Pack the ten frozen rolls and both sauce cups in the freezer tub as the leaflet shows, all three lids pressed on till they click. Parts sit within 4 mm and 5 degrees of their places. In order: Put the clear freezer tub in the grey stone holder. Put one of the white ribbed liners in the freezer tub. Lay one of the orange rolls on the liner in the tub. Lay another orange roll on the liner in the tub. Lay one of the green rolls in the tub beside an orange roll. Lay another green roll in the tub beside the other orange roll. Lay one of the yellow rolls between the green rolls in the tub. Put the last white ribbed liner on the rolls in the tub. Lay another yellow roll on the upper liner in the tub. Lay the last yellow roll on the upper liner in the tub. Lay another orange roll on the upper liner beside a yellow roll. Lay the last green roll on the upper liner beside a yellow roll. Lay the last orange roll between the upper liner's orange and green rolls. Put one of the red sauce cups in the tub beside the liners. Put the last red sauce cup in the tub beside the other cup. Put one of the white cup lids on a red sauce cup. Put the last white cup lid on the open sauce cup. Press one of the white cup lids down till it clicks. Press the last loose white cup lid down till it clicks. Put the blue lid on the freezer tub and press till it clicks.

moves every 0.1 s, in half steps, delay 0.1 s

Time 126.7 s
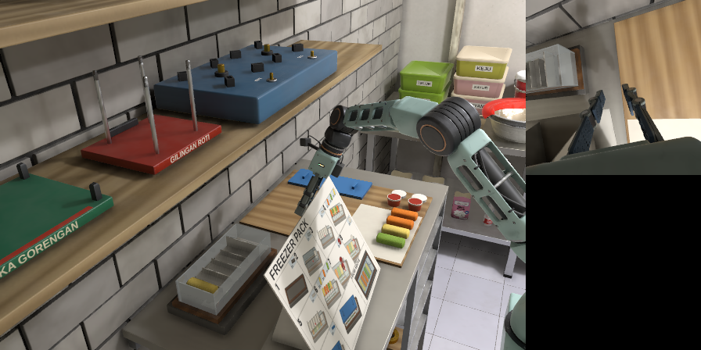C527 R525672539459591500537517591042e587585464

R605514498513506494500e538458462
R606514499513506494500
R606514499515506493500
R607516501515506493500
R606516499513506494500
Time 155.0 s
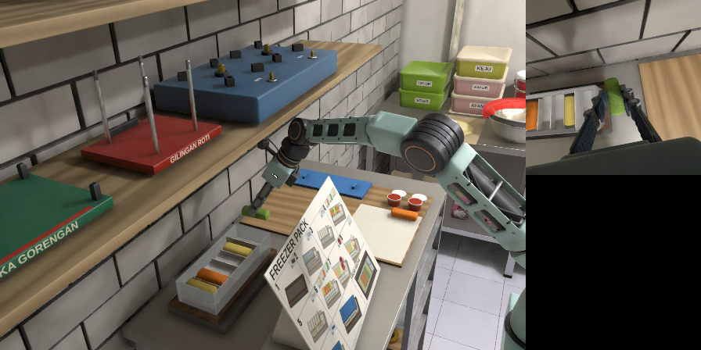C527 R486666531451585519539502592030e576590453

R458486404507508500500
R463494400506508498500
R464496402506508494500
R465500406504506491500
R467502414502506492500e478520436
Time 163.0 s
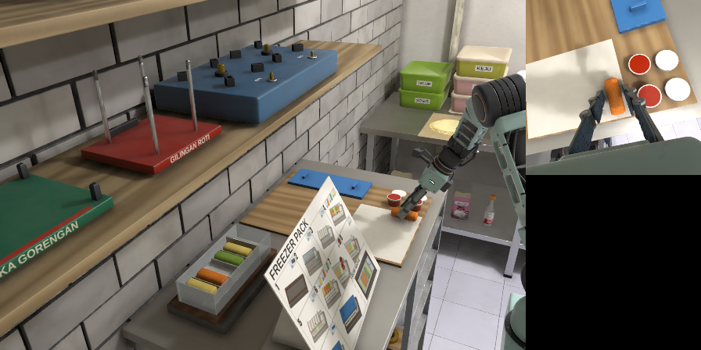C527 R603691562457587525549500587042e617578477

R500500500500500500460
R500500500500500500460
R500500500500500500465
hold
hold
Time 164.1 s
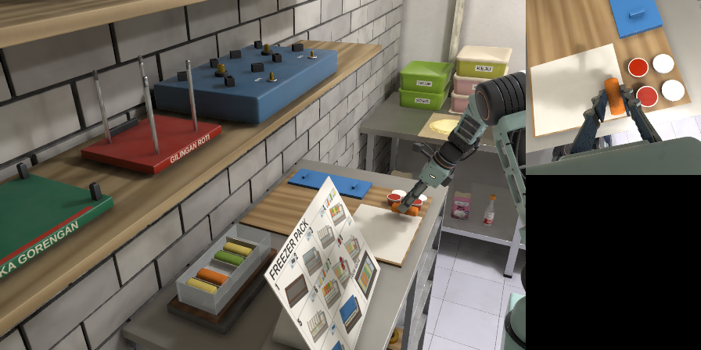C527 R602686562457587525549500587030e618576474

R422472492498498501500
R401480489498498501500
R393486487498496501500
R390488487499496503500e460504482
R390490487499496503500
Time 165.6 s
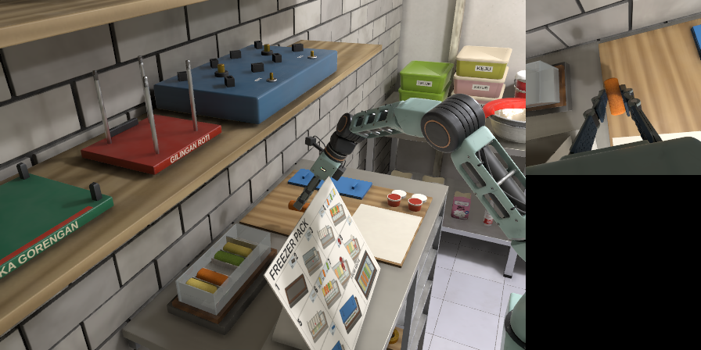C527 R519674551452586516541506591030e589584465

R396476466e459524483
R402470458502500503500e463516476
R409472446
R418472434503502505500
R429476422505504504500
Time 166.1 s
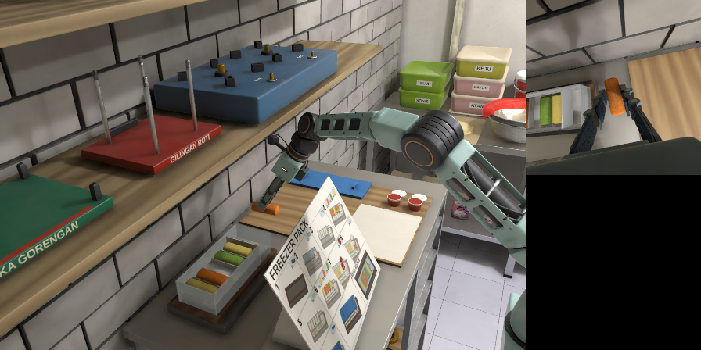C527 R493667539451585516540506591030e578590459

R442480411505504504500
R451484403504504502500
R458490399504504500500
R460492400503506498500e490492424
R459496398502506496500e485500424
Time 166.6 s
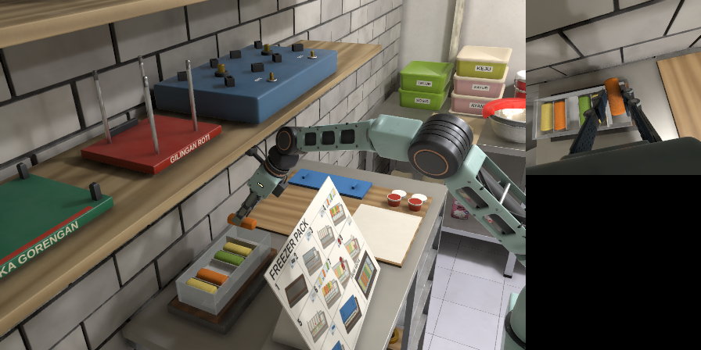C527 R478663514450584522544503590030e576586442

R460500400501504494500e485508431
R461502404501504494500
R462504410498504494500
R470506434
R482508460501502497500
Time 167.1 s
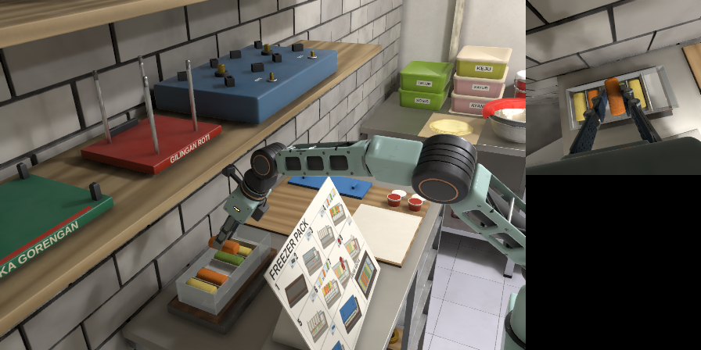C527 R468663488455586524548500588030e572588424

R492506479
R497502492499500498500
hold
hold
hold
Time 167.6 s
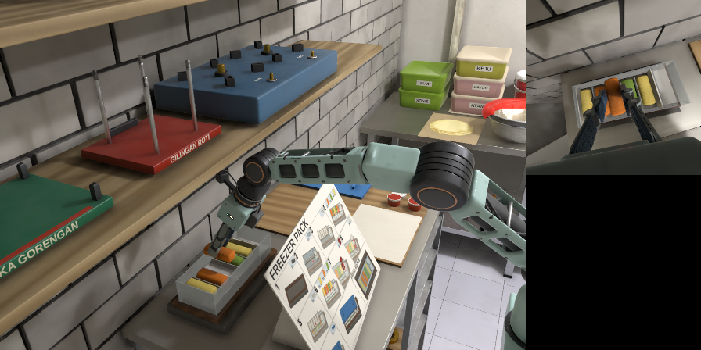C527 R466665484457587524549500587030e570590421

R500500500
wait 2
R500512500
R497526499499502498500
R497536499
R498538501497500499500
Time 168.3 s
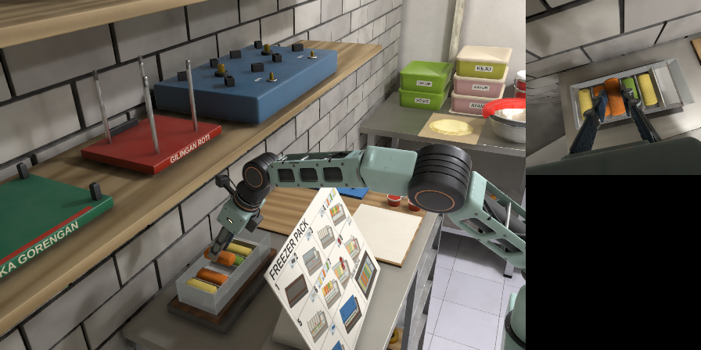C527 R466668484458587524550500587030e569591422

R501530502
R501522502
hold
hold
hold
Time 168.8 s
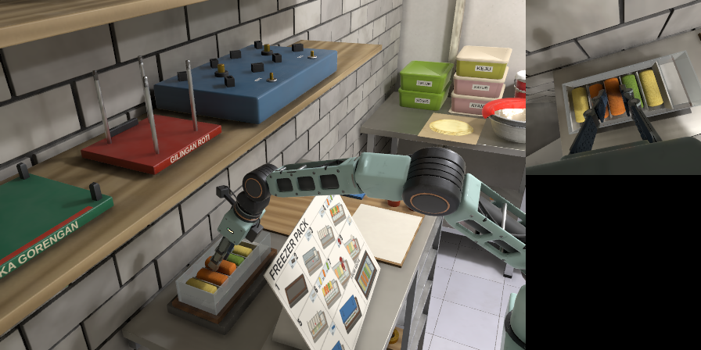C527 R466675485458587523549501587030e567593422

hold
R499500498500500500510
R499500498500500500504
R500500500
hold
hold
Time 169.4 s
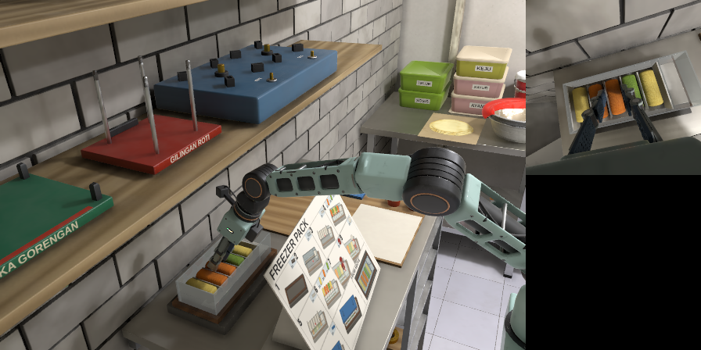C527 R465674484458587523549501587035e567593422

hold
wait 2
R501480502
R506460506500504500500
R524458530500512500500
R542470556497520499521e509490504
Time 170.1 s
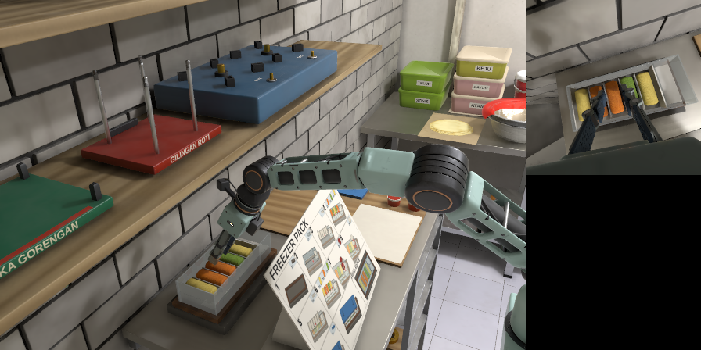C527 R467669486458587524551501586035e568592422

R560484576496528500500
R568494582496534500500
R573502586494536499500
R573508586492536495500
R576510582491538494500
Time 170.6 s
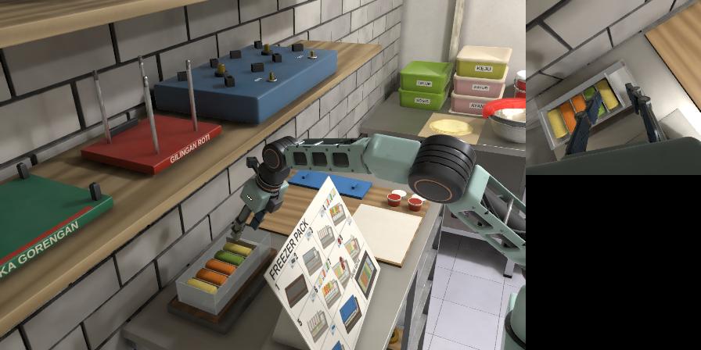C527 R484666507467589531574504568056e571589426

R579512580490540495500
R581514576487540494500e489516535
R584516577486540492500
R583518568484542493500
R587520566480544494500
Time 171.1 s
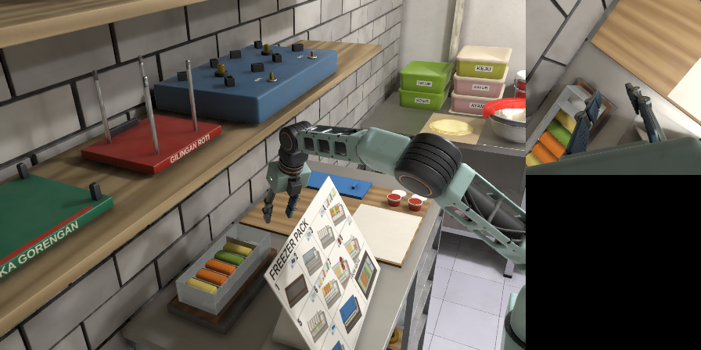C527 R506670528483594529593506535056e569592436

R590520564478544495500
R592522563476546496500
R593520557473548498500
R595518556472548501500e515530587
R595514556473546503500e524528587
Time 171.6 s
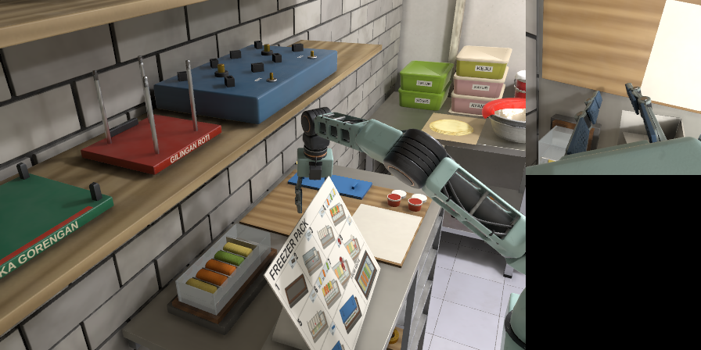C527 R531675545496599510599505491056e570598455

R595510553473546505500e535526589
R597508552474546507500
R598508554473548510500
R597506552474548512500
R597506552476546515500
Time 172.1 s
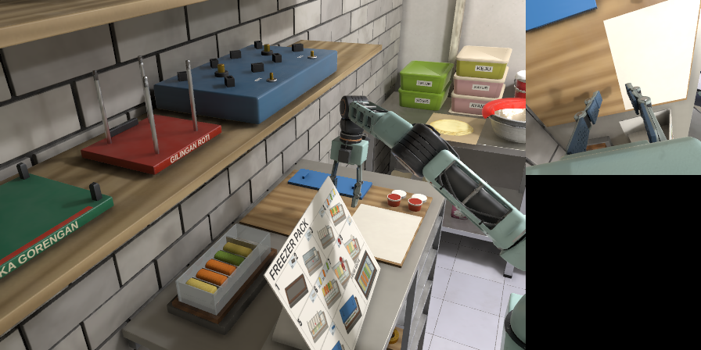C527 R557678560489599488585503448056e580605480

R596508551477546517500
R597508552478548518500
R595508553481548522500
R594506552484546524500
R591508551486544523500
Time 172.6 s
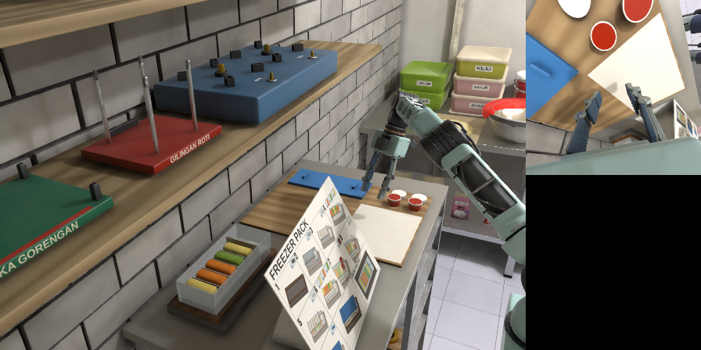C527 R583679574464591478554501416056e602612500

R582508548489540521500e575526536
R562512534492532517500
R540510522496520512500
R519506512499510506500
R506502506
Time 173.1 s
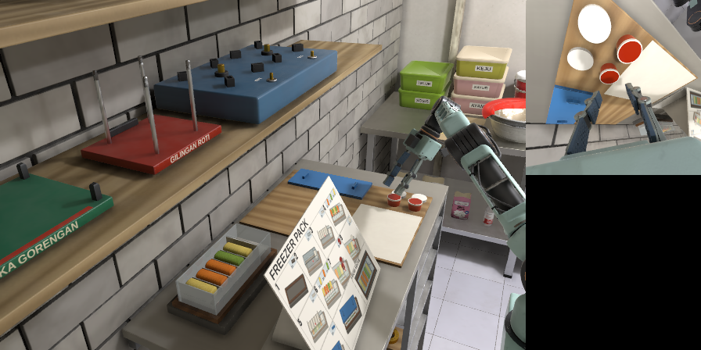C527 R600681583445582484528500404056e620618509

hold
hold
hold
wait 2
R503516498
R505532497
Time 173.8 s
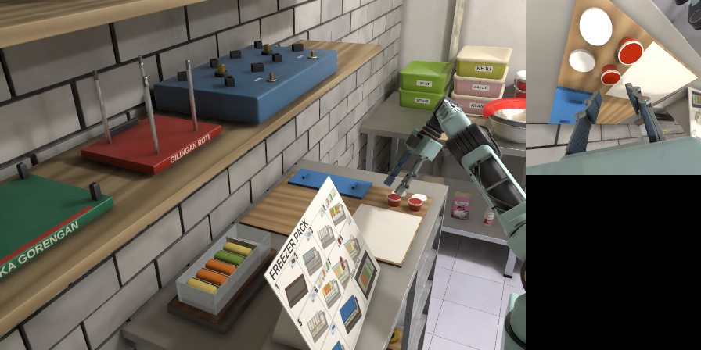C527 R601682584445582484527500404056e621618509

R502534496
R500526500
R500516500
hold
hold
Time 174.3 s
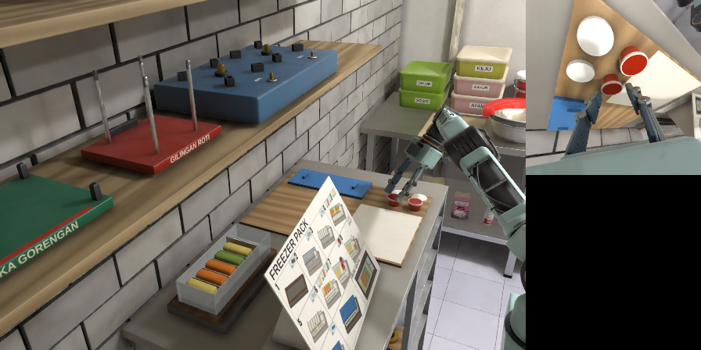C527 R601689583445582484527500404056e620620509

R500500500500500500460
R500500500500500500460
R500500500500500500460
R500500500500500500460
R500500500500500500490
R500500500500500500490
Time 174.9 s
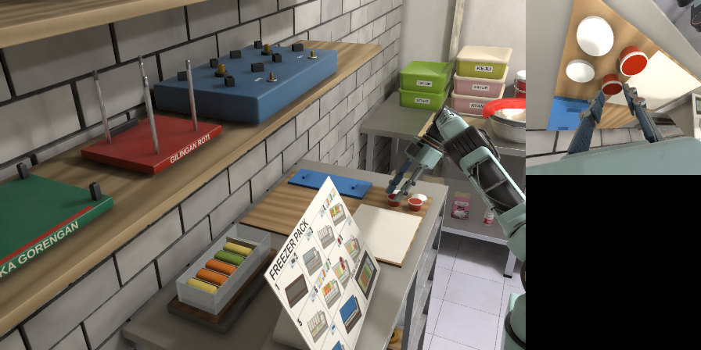C527 R601689583445582484527500404042e620620509

R500500500500500500490
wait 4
R500478500
R497456499
R486438492
R466438484
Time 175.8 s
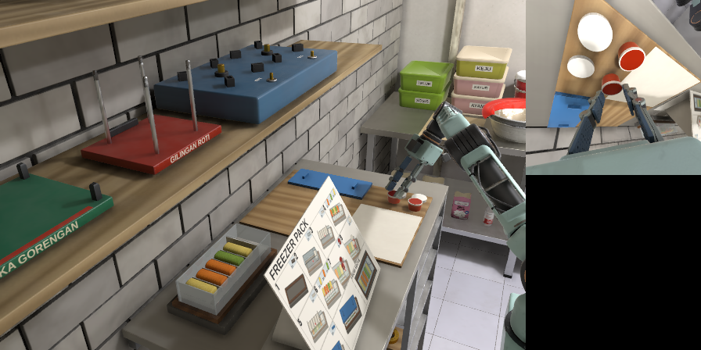C527 R601684583445582484527500404042e621618509

R436448467e450454465
R417464455e432452456
R404476449
R401482449
R402484450
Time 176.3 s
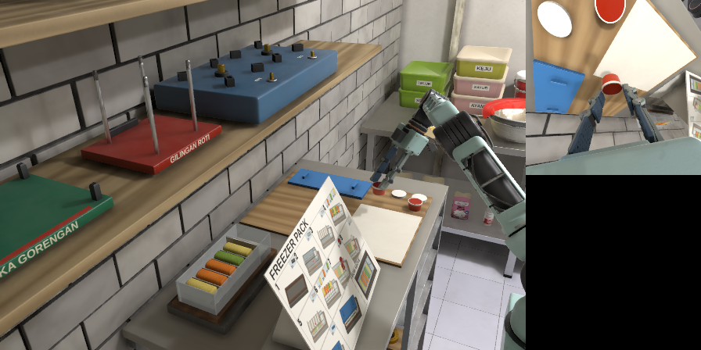C527 R583672574444582485527500404042e608605499

R401484449499500503500
R400486447
R403486448e455478451
R401486449
R402488450
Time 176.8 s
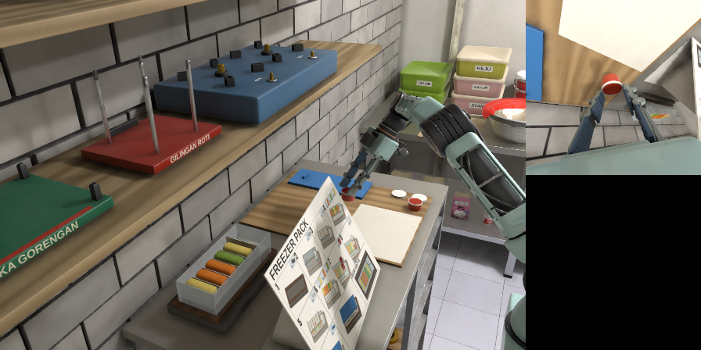C527 R556668560443581484527500404042e594596484

R404488449
R404488449
R401488449501500502500
R400486450e467496459
R401488449499500503500e467502462
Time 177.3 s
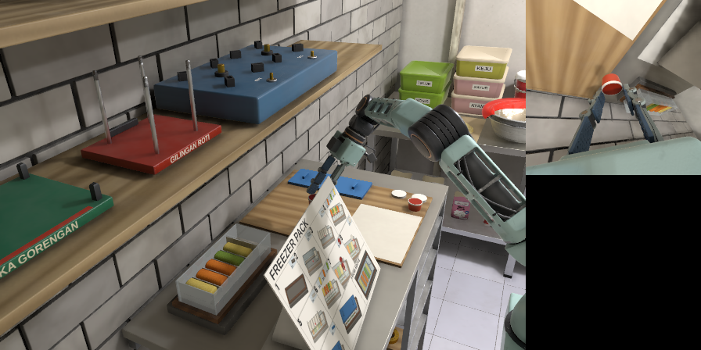C527 R529665546443581484527500404042e585593472

R400490447
R401490449
R403490448501500502500
R401490449
R401494449
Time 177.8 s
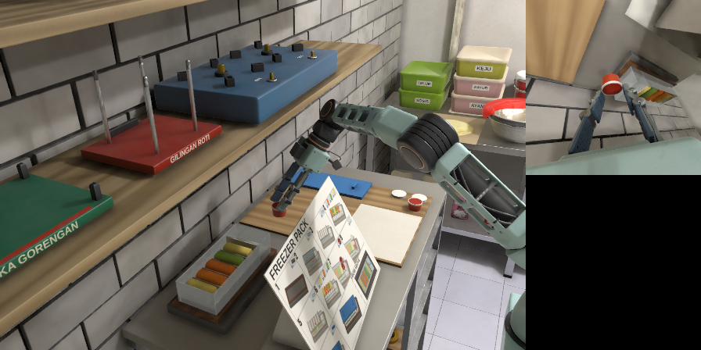C527 R503662532443580483527500404042e577594463

R407498450502500499500
R416502454e466530479
R438508466502500499500e472528485
R461514480
R483508492500502500500
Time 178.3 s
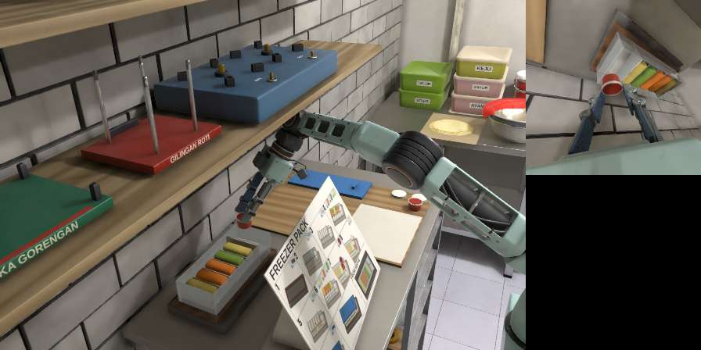C527 R479662519445582484527500404042e569601458

R495504496
R499500498500500500500
R501500502
hold
hold
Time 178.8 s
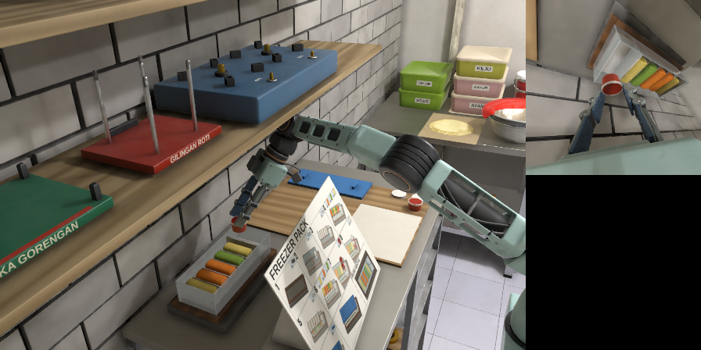C527 R477663518445582484527500404042e568602458

hold
R500512500502498499500
R498524501
R498532501
R501530502501500502500
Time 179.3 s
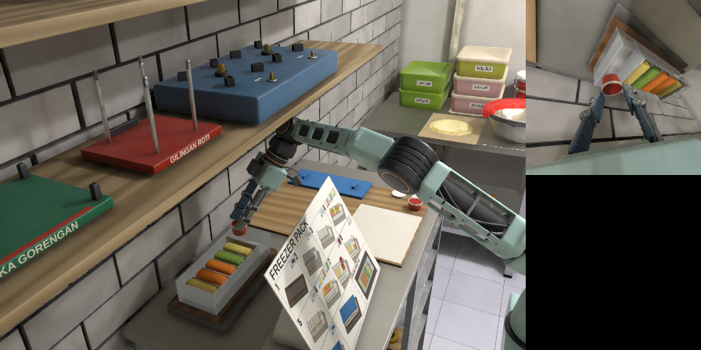C527 R477667518445582484528500404042e567603458

R502524499
R499516498
R500508500
hold
R501502502
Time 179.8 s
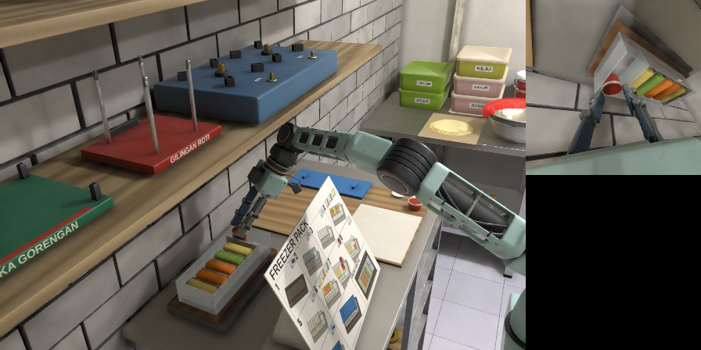C527 R477672518444582485528501404042e567604458

hold
hold
R501502502499500498510
R501502502499500498507
R501502502500500500500
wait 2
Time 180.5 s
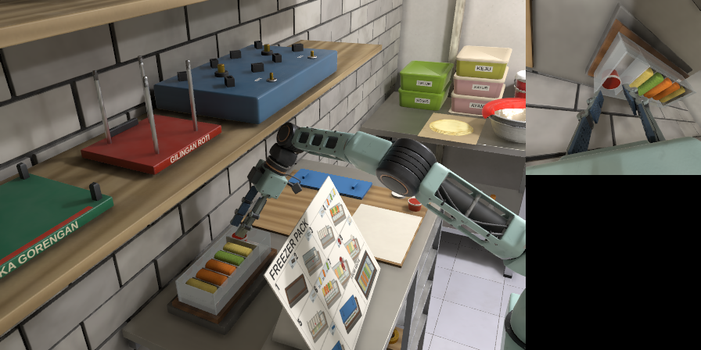C527 R477672518445582484528501404048e567604458

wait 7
R500502500500500500460
R500502500500500500460
R500502500499500498460
R500500500499500498465
hold
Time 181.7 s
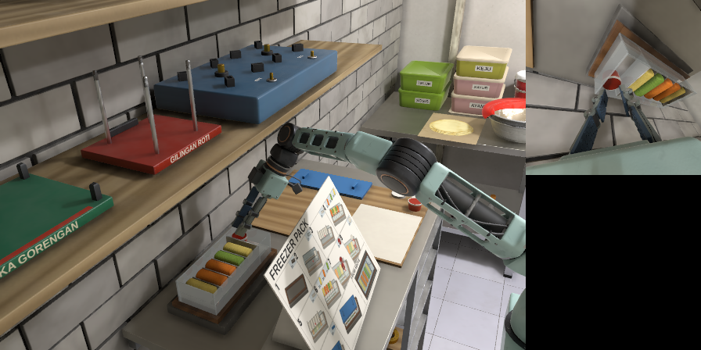C527 R477672518445582484528501404022e567604458

hold
hold
hold
R496504498
R495512496
